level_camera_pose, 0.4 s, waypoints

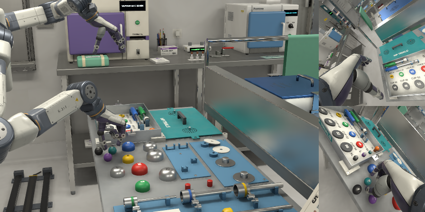R -160 491 1191, 0 100 0, 79 0 62, 22, tips 15 21 125, 15 73 125, 6 44 74, -10 40 66, -21 39 59. L -203 233 1551, 0 100 0, -88 0 -47, 96, tips 15 12 123, 21 -106 124, 4 -106 125, -13 -107 122, -28 -104 102. Base. Camera 526, 0 29 96, 100 1 0
R460623548500600500579500562022t500500500i500500500m500500500r500500500l500500500 L449558638500600500412500453096t500500500i500500500m500500500r500500500l500500500 B500500500

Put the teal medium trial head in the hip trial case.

R460627548500600500579500562012t500508500i500495500m500500499l501500499
